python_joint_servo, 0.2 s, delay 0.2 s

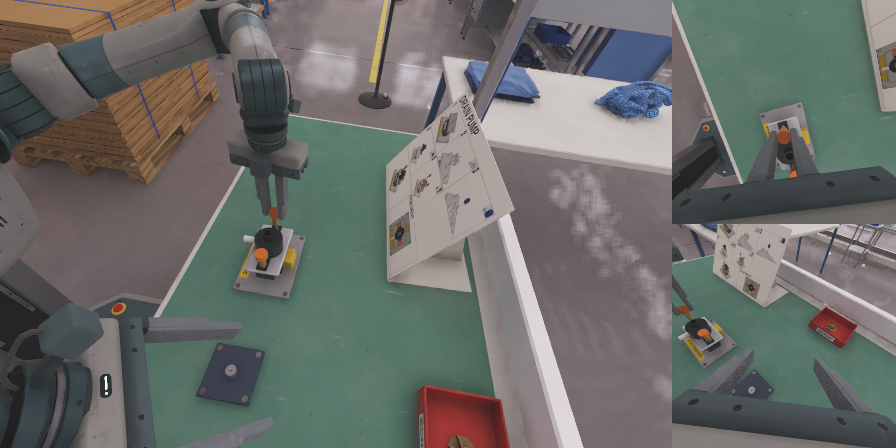R joints 84 44 -65 127 -113 77 45, 619 -99 187, 57 42 -71, 59 -81 0, 110. L joints 106 46 -96 111 -77 91 148, 556 231 124, 0 0 -100, 99 -12 0, 24. Torso joints 564. Base. Camera 714 -188 590, -4 66 -75, 98 16 8
right.servo_j([1.460, 0.773, -1.134, 2.214, -1.976, 1.341, 0.782])
right.gripper.move(0.110)
left.servo_j([1.858, 0.796, -1.668, 1.937, -1.348, 1.596, 2.584])
left.gripper.move(0.024)
torso.move(0.564)
base.move(0.000, 0.000, 0.000)

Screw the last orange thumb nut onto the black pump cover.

left.servo_j([1.853, 0.796, -1.670, 1.941, -1.353, 1.591, 2.591])
left.gripper.move(0.018)
